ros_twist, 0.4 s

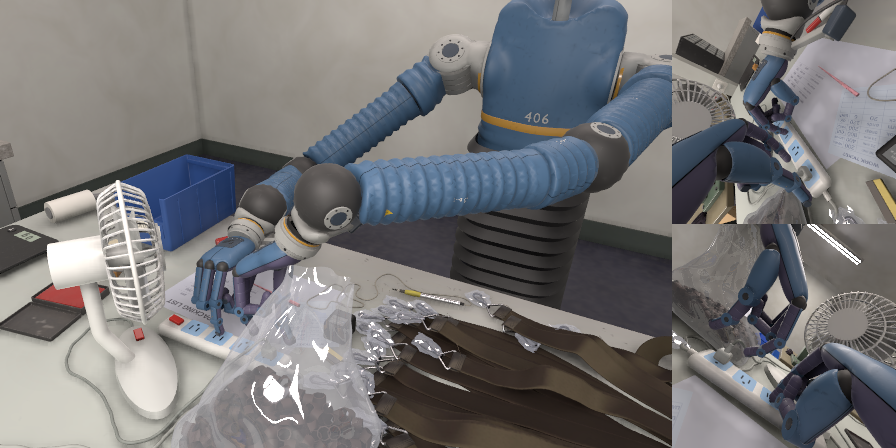R 979 -314 784, 54 18 -82, 84 1 55, 0, tips 22 47 90, 15 43 143, 6 35 80, -9 31 71. L 982 -214 819, 20 11 -97, -7 99 10, 28, tips 15 -10 144, 15 -71 142, 6 -36 80, -8 -31 71. Camera 1455 145 1300, -78 -42 -46, -48 88 2

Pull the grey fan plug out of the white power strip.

right_twist: {linear: {x: 0.001, y: 0.000, z: -0.009}, angular: {x: 0.00, y: 0.00, z: 0.00}}
right_gripper: {position: 0.000}
right_thumb: {thumb_x: 0.000, thumb_y: 0.000, thumb_z: 0.000}
right_index: {index_x: 0.000, index_y: 0.000, index_z: 0.000}
right_middle: {middle_x: 0.000, middle_y: 0.000, middle_z: 0.000}
right_ring: {ring_x: 0.000, ring_y: 0.000, ring_z: 0.000}
left_twist: {linear: {x: 0.007, y: -0.002, z: -0.063}, angular: {x: 0.01, y: 0.00, z: -0.02}}
left_gripper: {position: 0.006}
left_thumb: {thumb_x: 0.001, thumb_y: -0.015, thumb_z: 0.001}
left_index: {index_x: 0.000, index_y: 0.016, index_z: 0.000}
left_middle: {middle_x: 0.000, middle_y: 0.000, middle_z: 0.000}
left_ring: {ring_x: 0.000, ring_y: 0.000, ring_z: 0.000}
